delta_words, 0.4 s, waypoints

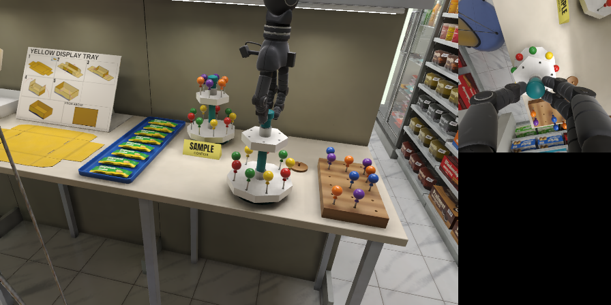R 109 259 722, -1 100 0, 48 0 88, 25, tips 0 -25 176, 15 23 178, -15 23 177. Base. Camera 464, 2 46 89, 100 -5 0

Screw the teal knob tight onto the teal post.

R right 0 cw 9 open 5t500497500i500503500m500503500
